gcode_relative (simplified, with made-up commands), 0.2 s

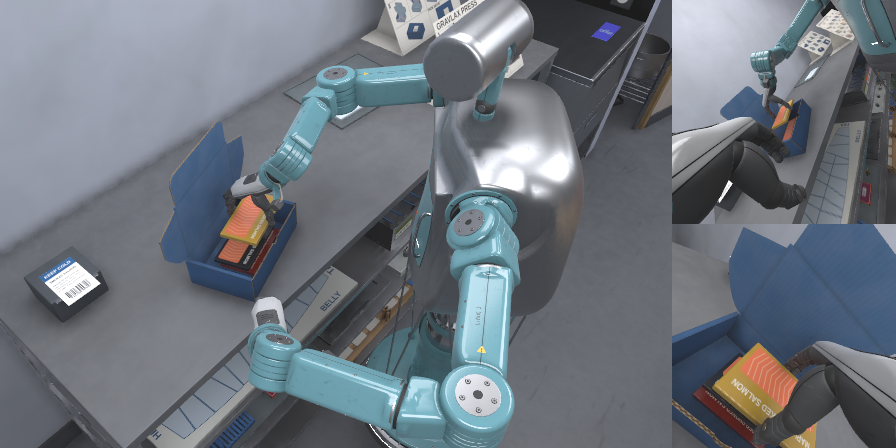R 525 20 113, -2 -4 -100, 98 -22 -1, 86, tips 15 -1 125, 21 99 126, 4 99 125. L 408 353 163, 11 -23 -97, -35 90 -25, 45, tips 15 -16 125, 21 -77 125, 5 -77 125. Base. Camera 243 881 1040, 7 -68 -73, -99 -12 2

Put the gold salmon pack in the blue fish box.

T1 G91 G1 X5.3 Y8.2 Z-9.2 A0.0 B0.0 C0.0 S70.6
T2 G91 G1 X0.0 Y0.0 Z0.0 A0.0 B0.0 C0.0 S45.2
